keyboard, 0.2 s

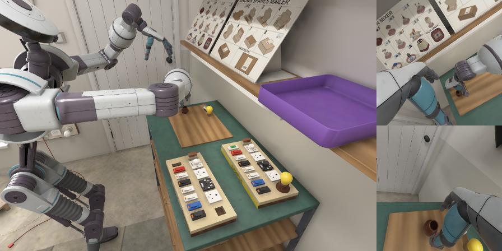R -38 631 1249, 0 100 1, 33 -1 94, 51, tips 21 10 153, 22 107 155, 9 55 93. L -184 315 1227, 0 100 0, -96 0 -29, 119, tips 22 14 152, 30 -130 154, 6 -130 154. Base. Camera 727, -1 55 83, 100 2 0

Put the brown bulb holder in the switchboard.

R> f15 s2 x5 thumb 0 5 0 index 0 -4 0
